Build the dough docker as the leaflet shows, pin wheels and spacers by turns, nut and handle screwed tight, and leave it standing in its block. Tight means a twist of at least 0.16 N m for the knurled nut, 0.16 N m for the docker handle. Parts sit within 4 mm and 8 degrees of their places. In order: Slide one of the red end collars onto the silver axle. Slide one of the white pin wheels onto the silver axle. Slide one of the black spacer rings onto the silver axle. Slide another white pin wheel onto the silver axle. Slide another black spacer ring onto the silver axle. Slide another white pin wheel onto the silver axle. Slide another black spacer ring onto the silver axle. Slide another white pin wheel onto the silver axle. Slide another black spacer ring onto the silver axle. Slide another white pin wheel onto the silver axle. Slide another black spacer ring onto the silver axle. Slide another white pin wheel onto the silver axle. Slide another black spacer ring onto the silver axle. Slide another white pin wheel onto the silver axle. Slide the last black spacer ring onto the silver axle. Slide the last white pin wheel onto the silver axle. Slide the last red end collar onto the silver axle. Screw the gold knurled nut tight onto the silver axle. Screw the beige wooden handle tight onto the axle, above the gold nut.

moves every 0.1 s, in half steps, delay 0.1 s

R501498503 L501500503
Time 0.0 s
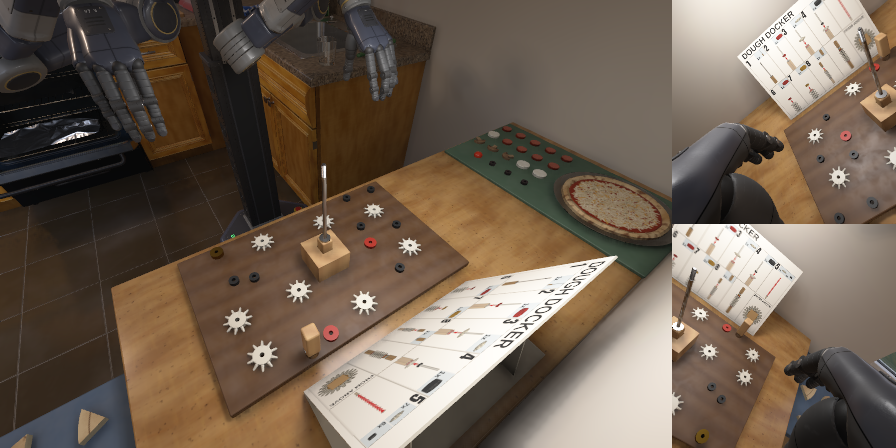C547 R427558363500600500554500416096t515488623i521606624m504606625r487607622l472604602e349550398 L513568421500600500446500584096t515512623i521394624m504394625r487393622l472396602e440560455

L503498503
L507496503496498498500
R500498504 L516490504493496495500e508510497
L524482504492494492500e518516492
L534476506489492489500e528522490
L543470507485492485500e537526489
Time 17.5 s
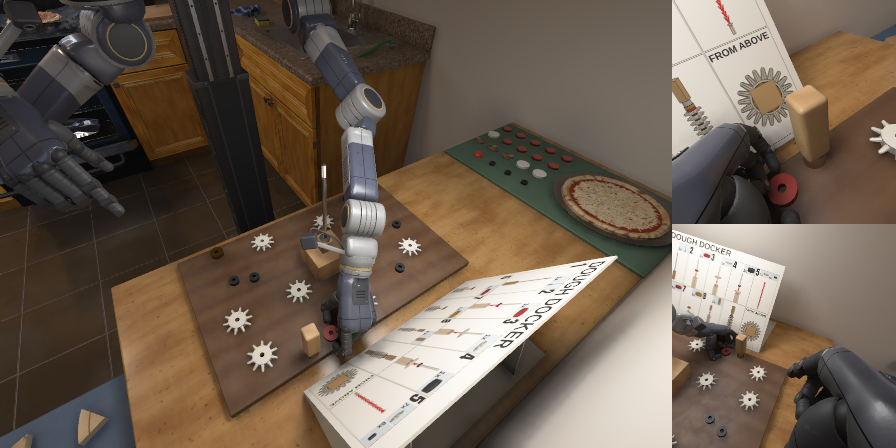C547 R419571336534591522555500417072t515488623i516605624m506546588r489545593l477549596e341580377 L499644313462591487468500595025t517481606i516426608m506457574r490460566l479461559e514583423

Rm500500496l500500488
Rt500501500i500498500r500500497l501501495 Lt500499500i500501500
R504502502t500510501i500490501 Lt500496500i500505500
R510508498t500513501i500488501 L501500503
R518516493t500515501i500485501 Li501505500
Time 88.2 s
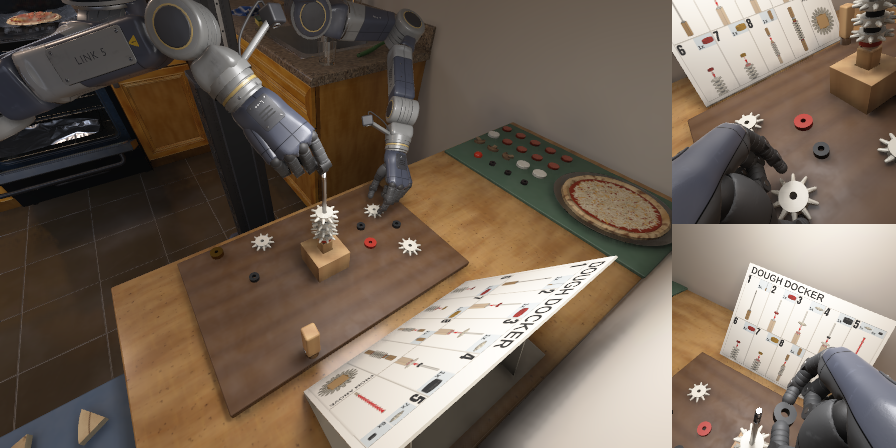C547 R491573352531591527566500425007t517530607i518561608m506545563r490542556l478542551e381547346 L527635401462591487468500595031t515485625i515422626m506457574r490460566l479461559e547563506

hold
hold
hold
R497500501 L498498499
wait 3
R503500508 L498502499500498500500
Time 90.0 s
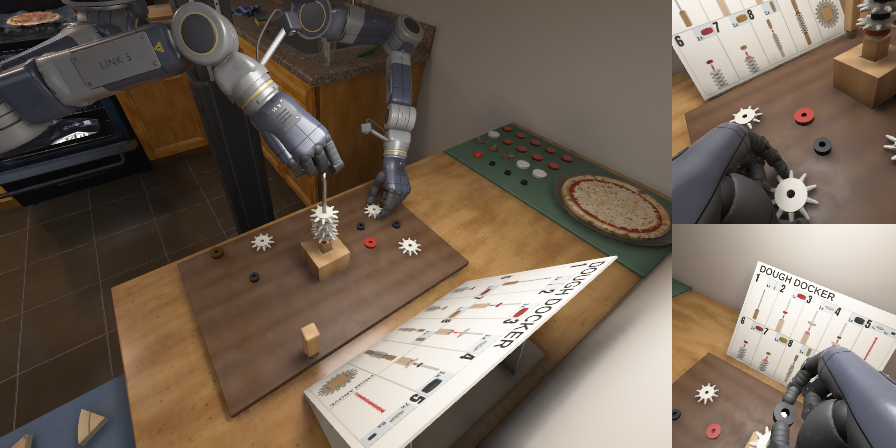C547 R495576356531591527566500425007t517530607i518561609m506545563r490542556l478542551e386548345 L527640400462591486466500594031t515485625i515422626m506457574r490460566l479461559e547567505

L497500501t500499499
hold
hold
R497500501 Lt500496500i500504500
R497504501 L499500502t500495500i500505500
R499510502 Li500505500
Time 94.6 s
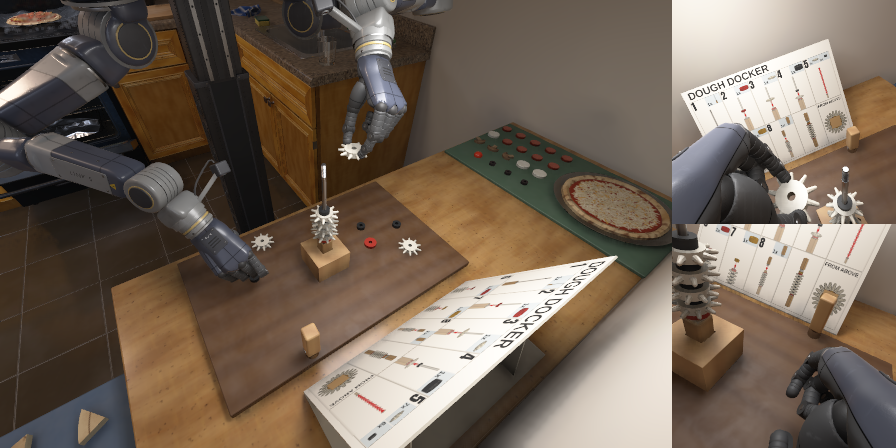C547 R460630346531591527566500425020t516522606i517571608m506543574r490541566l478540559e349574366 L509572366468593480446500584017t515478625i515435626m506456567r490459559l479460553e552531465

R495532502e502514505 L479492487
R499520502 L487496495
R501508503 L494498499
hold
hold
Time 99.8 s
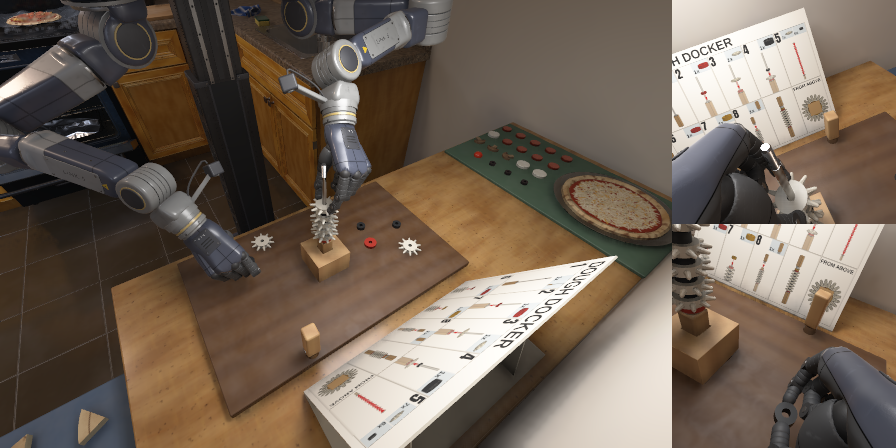C547 R457631345530591527566500425008t517529606i518562608m507544567r490541560l479541554e347573366 L496596356469593480445500583017t514478625i515435626m506456567r490459559l478460554e549542449

R507484503 L498502504t499500500i500501500
R514470504e512484483 L501502503t500502500i500499500
R520458504e516480478 L501498503t500503500i500497500
R526448505e519478476 L503494503t500504500i499496500
R528442505e522476474 L504490506t500507500i500489499m500500502r500500502l500500501
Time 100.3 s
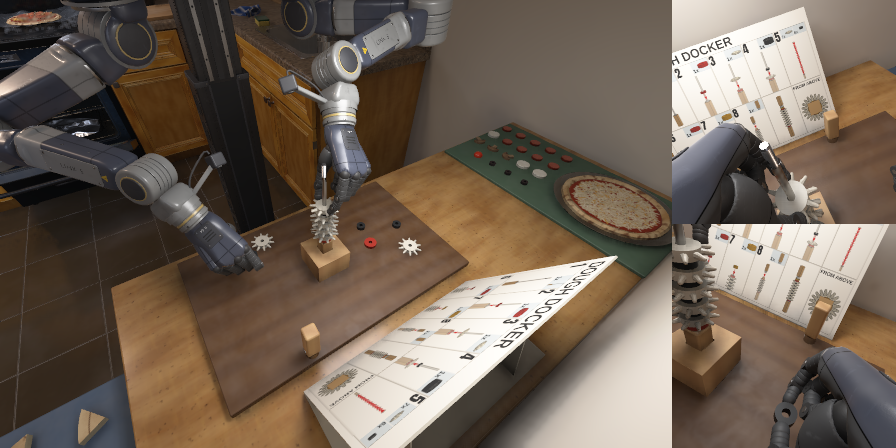C547 R459626345530591527566500425008t517529606i518562608m507544567r490541560l479541554e349570364 L496596356469593480445500583020t514479625i515433626m506456567r490459559l478460554e549542449

R528440505e524472473 L514484513t500507500i500489499m500500504r500500503l501501503
R531438504e527470472 L526482520t501503499m500500505r500500503l501501504
R531438504e529470473 L541490526500502500500t501500500i500497500m500500505r500500503l501501503
R530440506e528468475 L557502531500506500500t501498500l500500502
R530440506e527466477 L566520528499510502500i500501500m500500502r500500502l500500502
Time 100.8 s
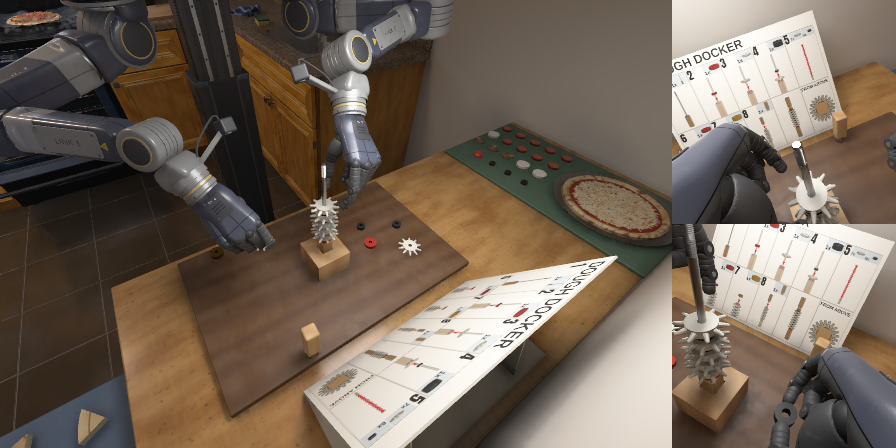C547 R468608346530591527566500425008t517529606i518562608m507544567r490541560l479541554e356562356 L502593360469593480445500584032t515486624i515421625m506456572r490459563l479461558e551540456

R531438504e529464478 L572538524499512502500m500500501r500500502
R529438504 L575554519499516502500
R529440504500498500500 L576564515499520502500r500501501e505540544
R529440504 L575566512497520501500e502542536
R528440505 L575566512497520501500
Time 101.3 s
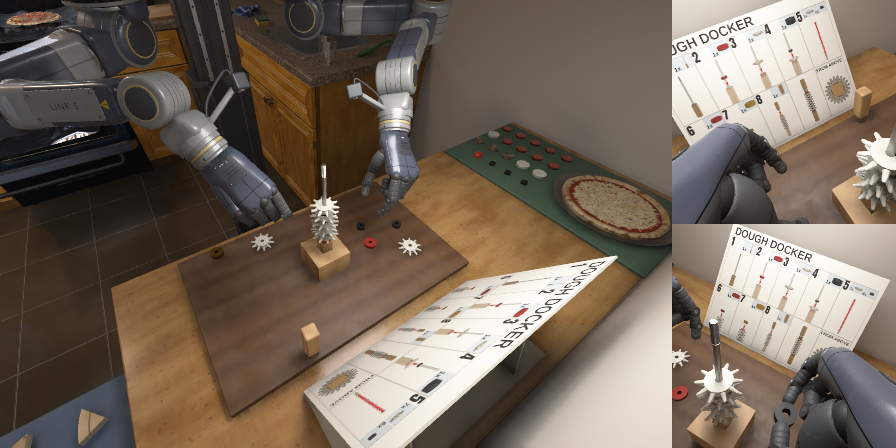C547 R476593347530592527566500425008t517529606i518562608m507544567r490541560l479541554e364552351 L519603365465592483455499590031t515485625i515422625m506456574r490459566l478461560e555548472

R528442505 L574568514499520502500
R529446508 L571566513498520499500
R529456513e534468491 L561566511498518499500
R528466516 L548564510500514500500
R525478517 L530556506500510500500
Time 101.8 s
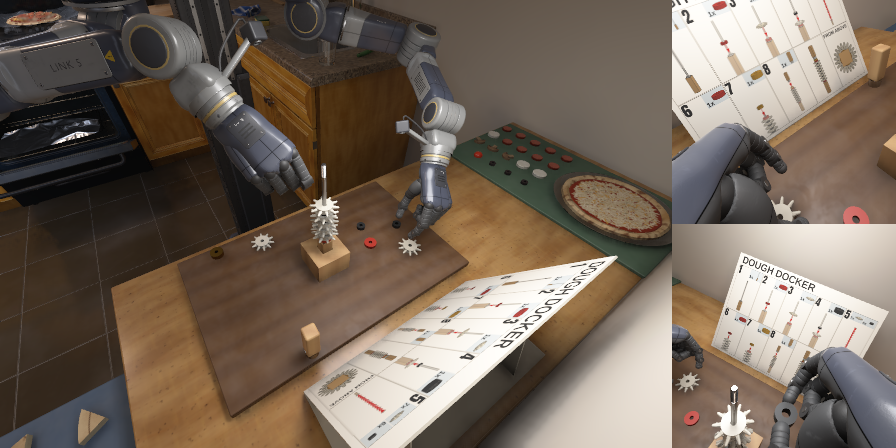C547 R484577348530592527566500425008t517529606i518562608m507544567r490541560l479541554e374543347 L540622368461591489473500596031t515485625i515422625m506456574r490460566l478461560e552566477

R520490519 L516546504499506497500e488530488
R513496514 L506534502e492518488
R507498509 L499520502e495510491
R502498505 L497508501500500500500e498504495
hold
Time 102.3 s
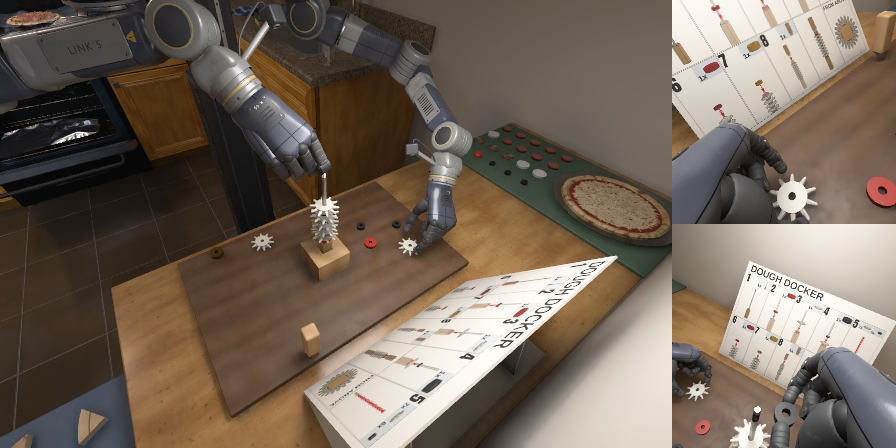C547 R490573352530592527566500425008t517529606i518562608m507544567r490541560l479541554e380540346 L546636370460591491479500598031t515485625i515422625m506456574r490460566l478461560e549574475

hold
hold
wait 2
R497500503 L497498501
hold
hold
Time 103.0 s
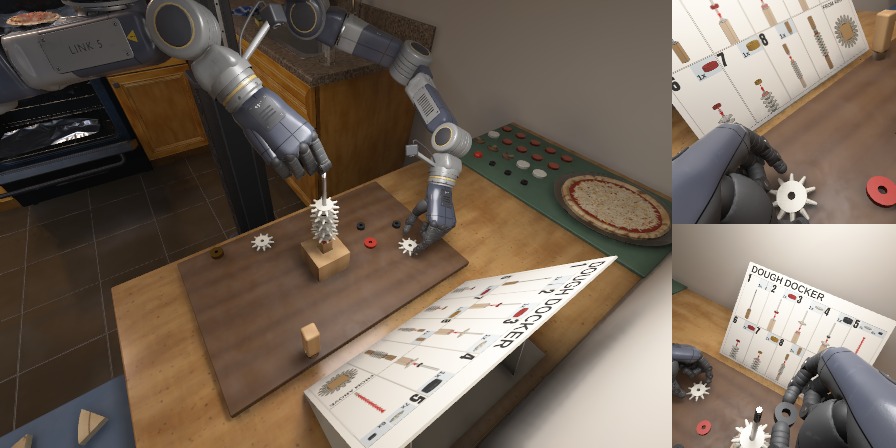C547 R490573352530591527566500425008t517529606i518562608m507544567r490541560l479541554e380540346 L546636369460591491479500598031t515485625i515422625m506456574r490460566l478461560e549574475

hold
R504500506 L498500499
R512500514t500500501i501497498 L498504499500498500500
R518500519 L499508497
R522502520 L499510497500498500500
R515504515 L498508499
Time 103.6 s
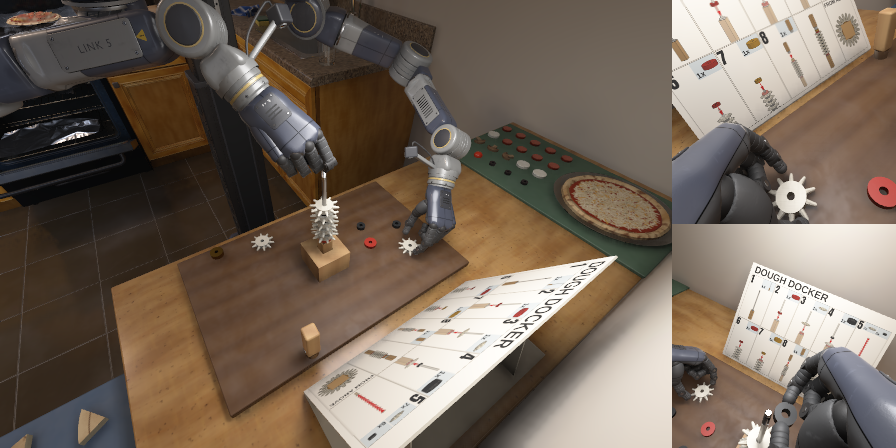C547 R493574355530591527566500425008t517529607i518561607m507544567r490541560l479541554e383540346 L546637369460591491479500598031t515485625i515422625m506456574r490460566l478461560e549575475

R505506509 L499508502
R498508504 L497506501
R499510502 L497504501
R499508502 L497504501
R497504501
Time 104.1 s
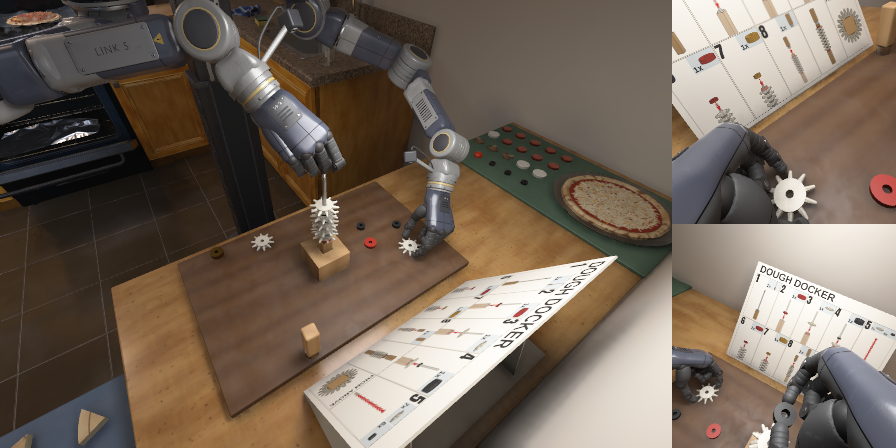C547 R495576357530592527566500425008t517529607i518561607m507544567r490541560l479541554e386541345 L546639369460591491478500598031t515485625i515422625m506456574r490460566l478461560e549576474

R497502501 L499500502
L499500502
hold
Rt500501498i500497499
Lt499500499
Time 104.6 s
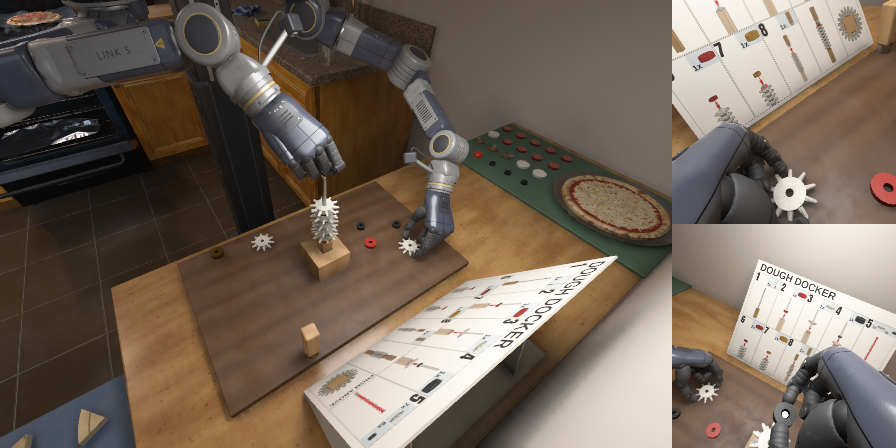C547 R495577357530591527566500425008t517529607i518561607m507544567r490541560l479541554e386542345 L546640369460591491478500598031t516485625i515422625m506456574r490460566l478461560e548577474

hold
Lt499495500i500505500
R497500501 L497500501
R497504501 Li500505500
R499510502 Lt500495500i500506500
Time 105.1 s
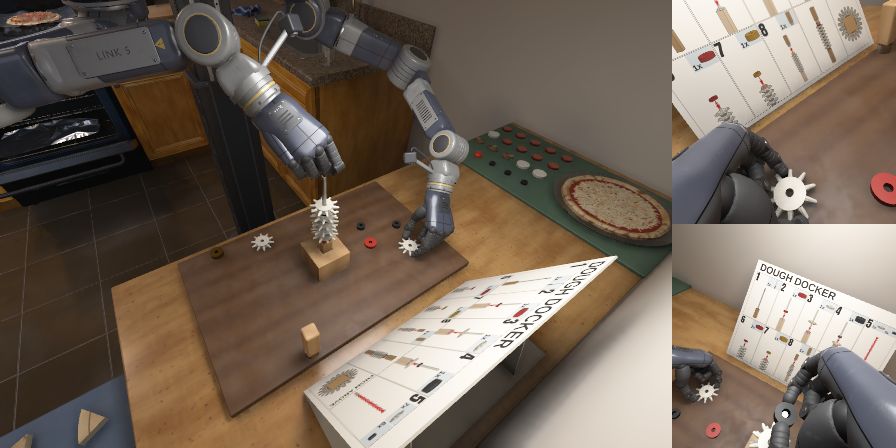C547 R495577357530591527566500425008t517529606i518561607m507544567r490541560l479541554e386542345 L546640369460591491478500598027t515483624i515425626m506456574r490460566l478461560e548577474

R499516502e498504499 L498500499t500495500i500506500
R497522501 Lt500495500i500506500
R497528501 L498498499t500494500i500506500
R497532501 Lt499494500i500506500
R497536501 Lt499493499i500507499
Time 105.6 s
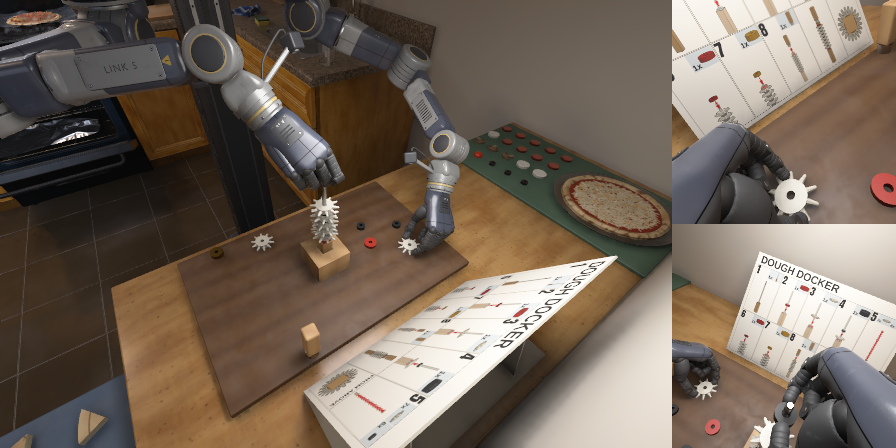C547 R496582357530591527566500425008t517529606i518561607m507544567r490541560l479541554e385544345 L546640369460591491478500598021t515480625i515431626m506456574r490460566l478461560e548576474

R497536501 Lt500492499i501508499
R499534502e500518500 L497496501t500492499i501508499
R499534502e500514500 L497492501t500496499i500504499
R497530501e502514501 L499482502t501492498i501508498r500500499l501500499
R497524503e502516501 L499466502t501488497i502512496m500500497r500500497l501500497
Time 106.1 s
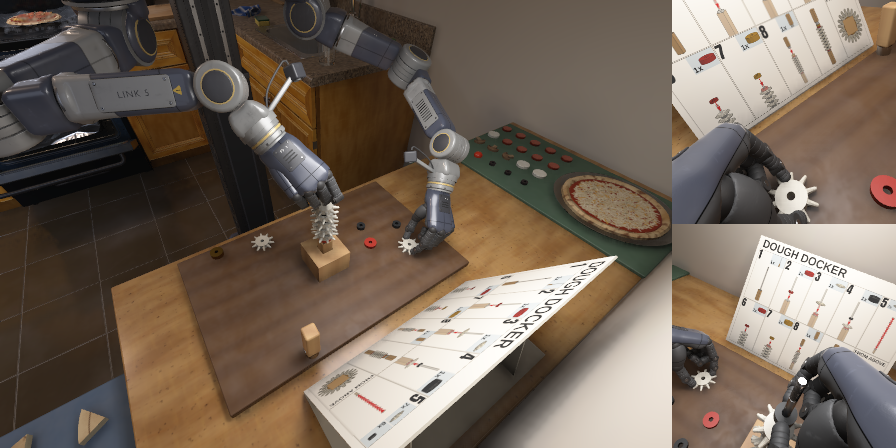C547 R496592357530591527566500425008t518529606i518561607m507544567r490541560l479541554e385549345 L546639368460591491478500598018t515478625i515433626m506456574r490460566l478461560e549576474

R497518503e502510501 L497456501t501485497i502514496
R497514501 L497452503m500500497r500500497
R497510501 L499456502m500500497r500500497l501500497
R497506501 L499468502m500500497
R499502502 L497480501m500500497r500500497
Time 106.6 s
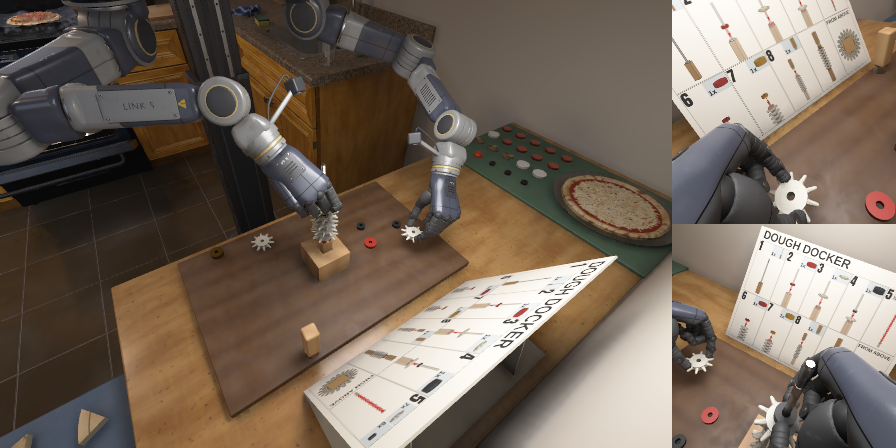C547 R495598357530591527566500425008t518529606i518561607m507544567r490541560l479541554e385552346 L546627369460591491478500597017t515478625i515435626m506456570r490460561l479461556e551570476

Lm500500497r500499497l500500498
hold
Lm500500497r500499498l500499498
hold
Ri500499499 Lm500500497r500499498
R497500501i500499500 Lm500499498l500499499
Rt500498500i500502500
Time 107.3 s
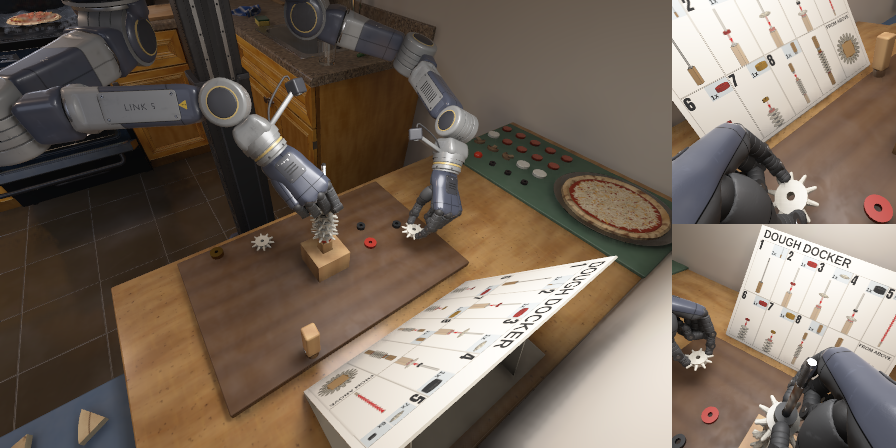C547 R496598357530591527566500425008t518529606i518561607m507544567r490541560l479541554e385552346 L546626369460591491478500598017t515478625i515435626m507456564r490459557l479460552e551569476

Rt500497500i500503500 Lm500499499r499499499l500499499
R494498498t500495501i500504500
R488496493t499494501i499508500m500500502r500500502l500500501
R477492484t499497500m500500504r500499503l500499503
R464490472m500500505r500499504l500499504
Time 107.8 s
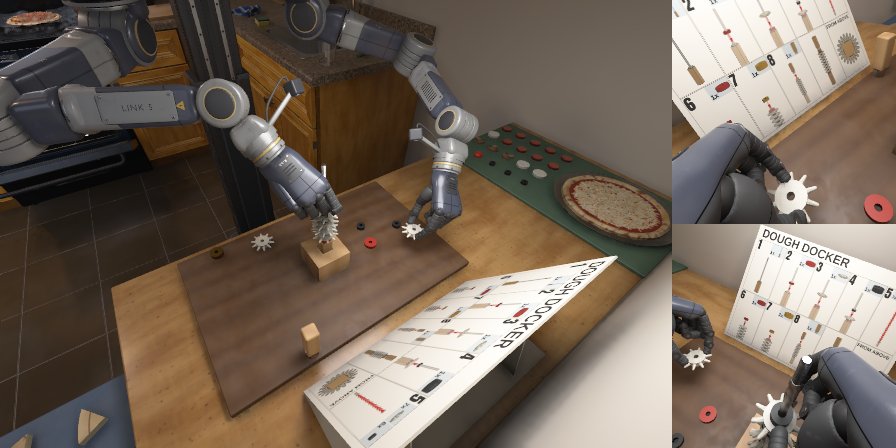C547 R494598356530592527566500425016t517524606i518567608m507543567r490541560l479541554e383552346 L546626369460591491478500598018t515478625i515435626m507455563r490458556l478458551e551569476

R461490468m500500504r500499503l501498503e460496507
R466490473m500500503l500499502e465494507
R477494484r500500502l500500502e481494505
Rt500500501
hold
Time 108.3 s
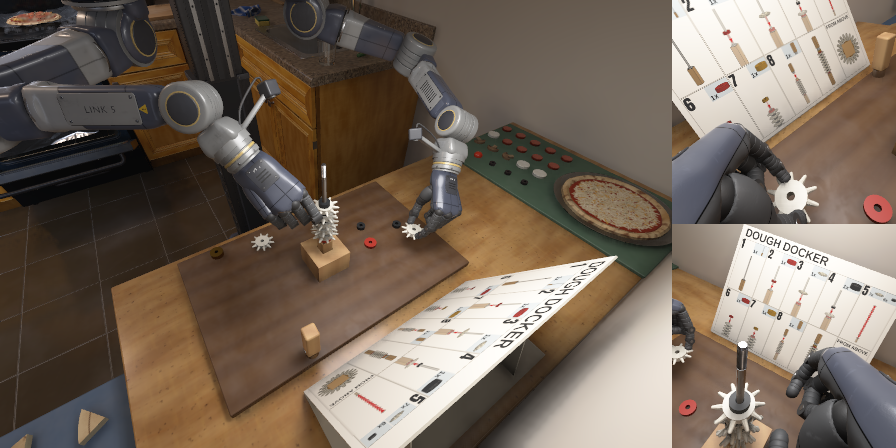C547 R486596349530591527566500425019t517523606i517571608m507543573r490540565l478539559e374551347 L546626369460591491478500598018t515478625i515435626m507455563r490458556l478458551e551569476

R500498500
hold
hold
Rt500499501i499501502
Rt501494508i498508510
Rt503482516i498521517
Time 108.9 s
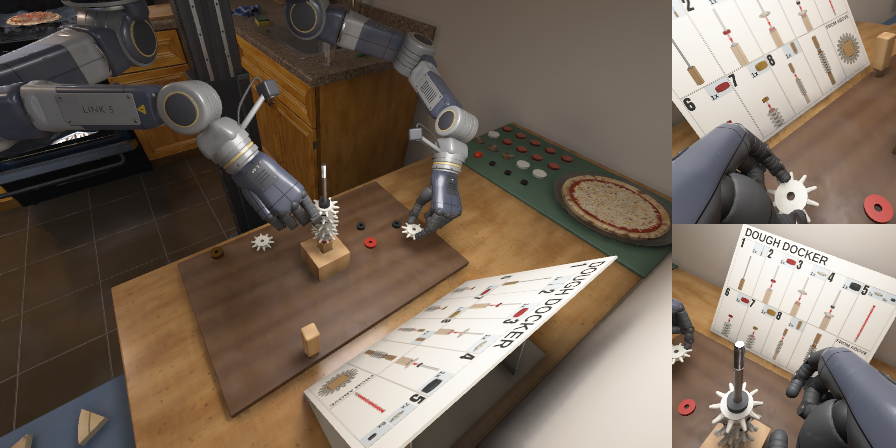C547 R486596348530591527566500425019t517523607i517571608m507543574r490540566l478539560e374551347 L546626369460591491478500598018t515478625i515435626m507455563r490458556l478458551e551569476

Rt499472515i499527513
Rt500472508i501521506
Rt498482501i501511500
Rt498492499i500506499
Ri500503499
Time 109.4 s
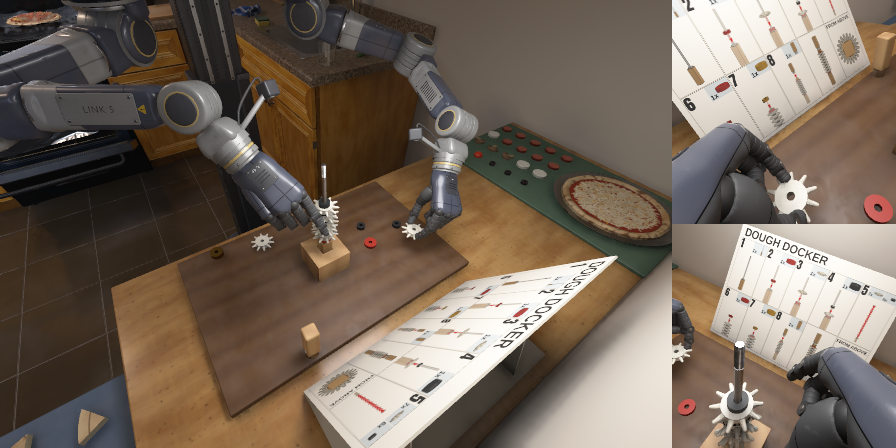C547 R486596348530591527566500425068t517490624i515603625m507543574r490540566l478539560e374551347 L546626369460591491478500598018t515478625i515435626m507455563r490458556l478458551e551569476

hold
R494504504t499508501i500490501 L496492500
R483510508500502500500t500516501 L489482500e505484498
R469522513500506500500t500515501i500488501 L479468498e508472497
R453536519500506500500t500512500i500488500 L469450496501498498500
